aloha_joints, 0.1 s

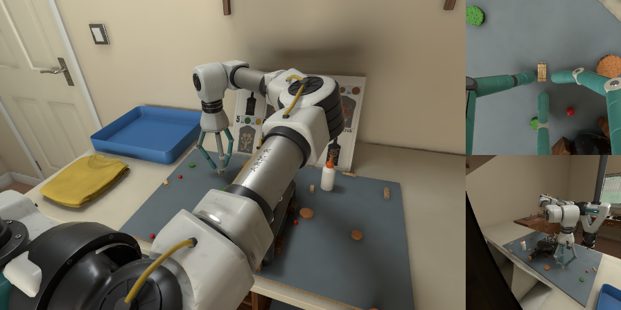R joints 114 12 -104 72 -74 84 -46, 613 63 43, 0 0 -100, 24 -97 0, 24, tips 0 -18 199, 16 9 199, -16 9 199. Torso joints 215. Camera 5 -362 576, 71 44 -55, 48 -87 -7
[1.987, 0.211, -1.811, 1.258, -1.299, 1.469, -0.803, 0.14, 0.000, -0.018, 0.199, 0.016, 0.009, 0.199, -0.016, 0.009, 0.199, 0.215]

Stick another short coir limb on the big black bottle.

[1.970, 0.215, -1.830, 1.270, -1.306, 1.434, -0.795, 0.14, 0.000, -0.018, 0.199, 0.015, 0.010, 0.199, -0.016, 0.009, 0.199, 0.214]
